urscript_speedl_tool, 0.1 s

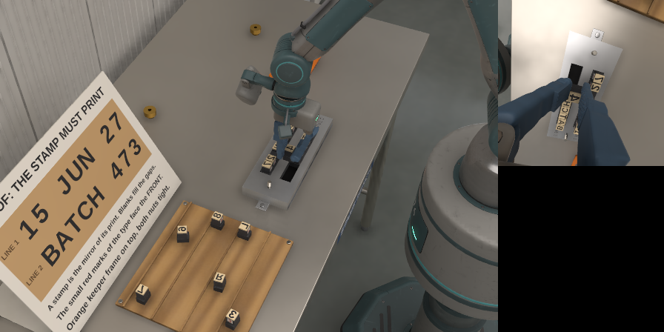R 77 1052 954, -2 100 0, -91 -2 42, 17. Base. Camera 1129, 0 76 66, 100 0 0

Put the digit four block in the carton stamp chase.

speedl(in_tool([-0.001, -0.001, 0.038, 0.00, 0.00, 0.00]), a=5)
rq_move(221)
set_base([0.000, 0.000, 0.00])
